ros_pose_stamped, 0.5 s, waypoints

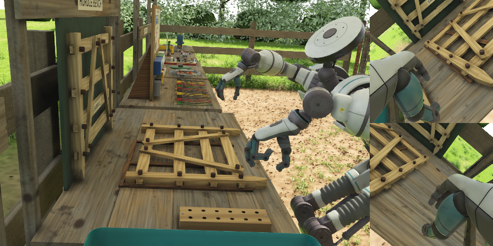R 528 -424 159, -1 0 -100, 98 17 -1, 52, tips 21 22 153, 30 94 155, 5 94 155. L 541 514 150, 1 0 -100, -97 26 -1, 40, tips 22 -17 145, 22 -99 146, 8 -54 93. Base. Camera 834 1540 588, -3 -96 -29, -100 2 5
right_pose: {position: {x: 0.5282, y: -0.4243, z: 0.1589}, orientation: {x: -0.643, y: -0.766, z: 0.004, w: 0.002}}
right_gripper: {position: 0.0518}
right_thumb: {thumb_x: 0.0213, thumb_y: 0.0217, thumb_z: 0.1533}
right_index: {index_x: 0.0303, index_y: 0.0940, index_z: 0.1547}
right_middle: {middle_x: 0.0054, middle_y: 0.0939, middle_z: 0.1545}
left_pose: {position: {x: 0.5411, y: 0.5137, z: 0.1504}, orientation: {x: -0.610, y: 0.792, z: -0.005, w: 0.004}}
left_gripper: {position: 0.0397}
left_thumb: {thumb_x: 0.0217, thumb_y: -0.0168, thumb_z: 0.1448}
left_index: {index_x: 0.0219, index_y: -0.0994, index_z: 0.1464}
left_middle: {middle_x: 0.0084, middle_y: -0.0544, middle_z: 0.0928}
base: {forward: 0.0000, left: 0.0000, turn_left: 0.000}

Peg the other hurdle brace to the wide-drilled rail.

right_pose: {position: {x: 0.5280, y: -0.4242, z: 0.1590}, orientation: {x: -0.643, y: -0.766, z: 0.005, w: 0.002}}
right_gripper: {position: 0.0517}
right_thumb: {thumb_x: 0.0212, thumb_y: 0.0219, thumb_z: 0.1533}
right_index: {index_x: 0.0302, index_y: 0.0941, index_z: 0.1547}
right_middle: {middle_x: 0.0055, middle_y: 0.0939, middle_z: 0.1545}
left_pose: {position: {x: 0.5293, y: 0.5751, z: 0.1643}, orientation: {x: -0.644, y: 0.765, z: -0.002, w: 0.005}}
left_gripper: {position: 0.0401}
left_thumb: {thumb_x: 0.0216, thumb_y: -0.0166, thumb_z: 0.1447}
left_index: {index_x: 0.0213, index_y: -0.0992, index_z: 0.1463}
left_middle: {middle_x: 0.0084, middle_y: -0.0543, middle_z: 0.0922}
